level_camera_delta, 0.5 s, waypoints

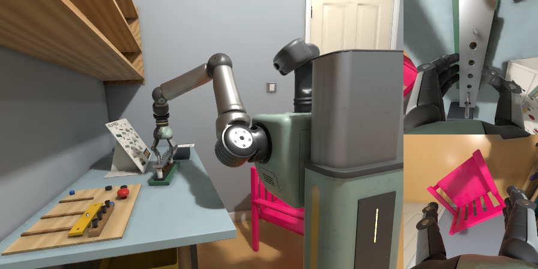R 626 204 1188, 0 100 0, -96 0 -27, 126, tips 0 -75 145, 23 74 147, 0 74 147, -23 74 147. L -192 244 956, 0 100 0, -100 0 6, 40, tips 0 29 145, 23 -28 147, 0 -28 146, -23 -28 147. Base. Camera 338, -1 15 99, 100 6 0

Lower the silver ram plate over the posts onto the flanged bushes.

R500500500500500500500 L500505500500500500485t500489497i500507499m500505499r500506498
